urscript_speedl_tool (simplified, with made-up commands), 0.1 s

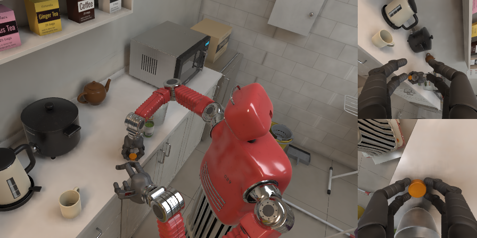R -72 1065 924, 0 100 0, -100 0 -4, 26, tips 19 -21 147, 18 22 147, -18 21 147, -18 -22 147. L -75 763 568, -63 42 66, 2 -84 55, 44, tips 18 30 147, 18 -30 147, -18 -30 147, -18 30 147. Camera 1080, 10 64 76, 99 -16 0

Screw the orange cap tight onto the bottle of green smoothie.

right: speedl(in_tool([0.000, 0.000, 0.000, 0.00, 0.00, 0.00]), a=5)
right: rq_move(243)
right: set_thumb([0.000, 0.035, 0.000])
right: set_index([0.000, 0.018, 0.001])
right: set_middle([0.000, -0.010, 0.001])
right: set_ring([0.000, -0.026, 0.001])
left: speedl(in_tool([0.000, 0.000, 0.000, 0.00, 0.00, 0.00]), a=5)
left: rq_move(166)
left: set_thumb([0.000, 0.000, 0.000])
left: set_index([0.000, 0.000, 0.000])
left: set_middle([0.000, 0.000, 0.000])
left: set_ring([0.000, 0.000, 0.000])
